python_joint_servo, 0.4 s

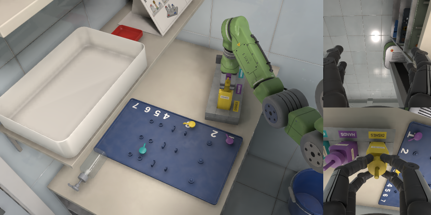R joints 39 -5 69 46 125 142 -22, 432 -484 1018, 0 0 -100, -30 95 0, 11, tips 18 -14 146, 18 14 146, -18 15 146, -18 -14 146. L joints 23 -18 88 40 56 -142 123, 468 359 1043, 0 0 -100, 0 -100 0, 126, tips 18 74 147, 18 -74 147, -18 -74 147, -18 74 147. Torso joints 822. Base. Camera 189 321 1873, 37 -52 -77, -86 -51 -7
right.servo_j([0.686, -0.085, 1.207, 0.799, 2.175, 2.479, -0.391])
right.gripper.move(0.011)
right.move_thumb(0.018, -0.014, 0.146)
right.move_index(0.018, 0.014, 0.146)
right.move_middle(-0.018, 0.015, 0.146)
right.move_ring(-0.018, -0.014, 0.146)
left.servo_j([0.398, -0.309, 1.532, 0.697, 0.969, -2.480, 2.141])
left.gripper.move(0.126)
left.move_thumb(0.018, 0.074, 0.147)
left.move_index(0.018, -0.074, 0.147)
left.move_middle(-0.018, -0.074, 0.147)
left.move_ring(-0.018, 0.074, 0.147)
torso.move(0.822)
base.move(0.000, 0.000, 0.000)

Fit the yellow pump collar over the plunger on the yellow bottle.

right.servo_j([0.686, -0.025, 1.040, 0.964, 2.070, 2.611, 0.378])
right.gripper.move(0.000)
right.move_thumb(0.018, -0.006, 0.143)
right.move_index(0.020, 0.002, 0.142)
right.move_middle(-0.016, 0.003, 0.142)
right.move_ring(-0.016, -0.002, 0.141)
